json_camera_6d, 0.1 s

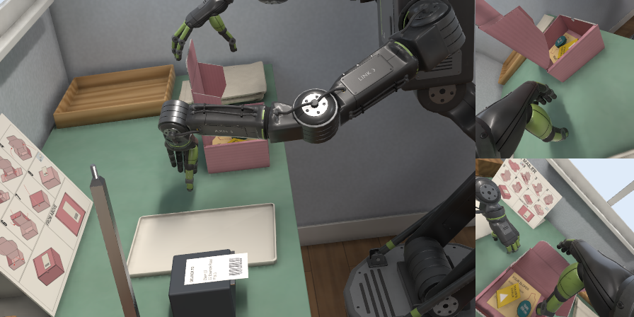R -77 -256 1684, 9 88 46, -98 16 -12, 96, tips 15 -21 118, 22 115 119, 4 115 120, -12 115 117, -28 112 97. L -111 43 1638, 3 89 45, 0 45 -89, 68, tips 15 -6 124, 21 -88 125, 4 -89 125, -12 -89 121, -27 -91 109. Base. Camera 1598, -14 -88 -46
{"right": {"position": [-0.077, -0.256, 1.684], "rotation": [0.177, 0.439, -0.881, -0.980, 0.162, -0.116], "gripper": 0.096, "thumb": [0.015, -0.021, 0.118], "index": [0.022, 0.115, 0.119], "middle": [0.004, 0.115, 0.120], "ring": [-0.012, 0.115, 0.117], "little": [-0.028, 0.112, 0.097]}, "left": {"position": [-0.111, 0.043, 1.638], "rotation": [1.000, -0.027, -0.008, 0.005, 0.447, -0.895], "gripper": 0.068, "thumb": [0.015, -0.006, 0.124], "index": [0.021, -0.088, 0.125], "middle": [0.004, -0.089, 0.125], "ring": [-0.012, -0.089, 0.121], "little": [-0.027, -0.091, 0.109]}, "base": [0.000, 0.000, 0.000]}

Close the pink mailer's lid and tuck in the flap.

{"right": {"position": [-0.042, -0.243, 1.691], "rotation": [0.177, 0.436, -0.882, -0.976, 0.194, -0.099], "gripper": 0.096, "thumb": [0.015, -0.021, 0.118], "index": [0.021, 0.115, 0.118], "middle": [0.004, 0.115, 0.120], "ring": [-0.012, 0.115, 0.117], "little": [-0.028, 0.113, 0.096]}, "left": {"position": [-0.112, 0.044, 1.639], "rotation": [1.000, -0.028, -0.008, 0.005, 0.446, -0.895], "gripper": 0.068, "thumb": [0.015, -0.005, 0.124], "index": [0.021, -0.089, 0.125], "middle": [0.004, -0.089, 0.125], "ring": [-0.012, -0.089, 0.121], "little": [-0.027, -0.091, 0.109]}, "base": [0.000, 0.000, 0.000]}
